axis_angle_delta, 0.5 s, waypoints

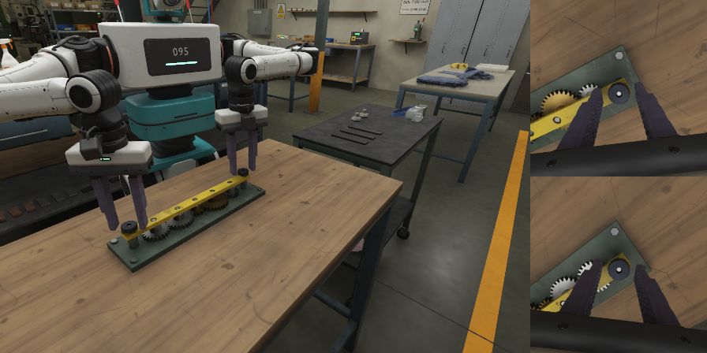R 467 -310 79, 0 0 -100, -59 -81 0, 46. L 419 16 79, 0 0 -100, 18 98 0, 46. Base. Camera 1001 -416 443, -66 58 -48, 66 76 2

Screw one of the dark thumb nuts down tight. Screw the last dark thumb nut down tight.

right position: 0.4 -1.0 4.1; rotation: -0.15 -0.99 0.00 10.4
left position: 0.3 0.7 4.1; rotation: -0.48 -0.88 0.00 9.4
base: 0.0 0.0 0.0
